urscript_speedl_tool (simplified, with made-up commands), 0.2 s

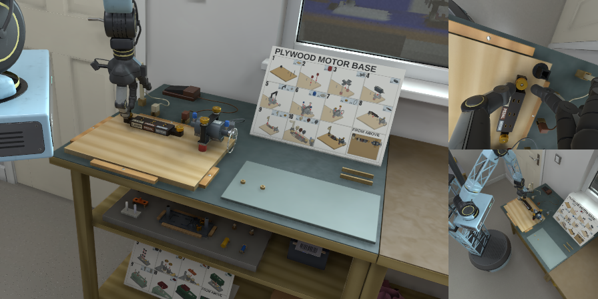R -259 555 1254, 2 99 16, 13 -16 98, 29, tips 0 -27 176, 30 124 157, 0 25 178, -30 122 159. Base. Camera 615, 4 48 88, 100 -8 0

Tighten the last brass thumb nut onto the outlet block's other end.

speedl(in_tool([0.001, -0.007, 0.032, 0.01, 0.08, -0.56]), a=5)
rq_move(206)
set_thumb([0.000, 0.000, 0.000])
set_index([0.000, 0.000, 0.000])
set_middle([0.000, 0.000, 0.000])
set_ring([0.000, 0.000, 0.000])
set_base([-0.001, 0.000, 0.01])
